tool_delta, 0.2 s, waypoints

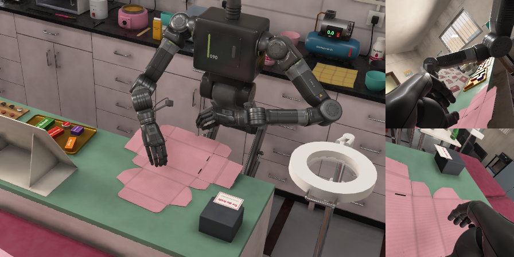R -69 1134 1543, 11 99 2, 36 -2 -93, 71, tips 15 4 125, 21 90 125, 4 90 125, -12 91 121, -28 91 109. L 93 1075 1686, -71 71 3, 70 71 -3, 15, tips 15 -33 125, 21 -63 126, 4 -64 126, -12 -64 121, -28 -66 109. Camera 2005, 3 54 84, 100 -5 0

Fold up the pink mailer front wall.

R476481484497512515501t500499500i500500500m500501501r500501500l500502499 L485493526500496496493t501497499i500503500m500503500r500506500l500505500
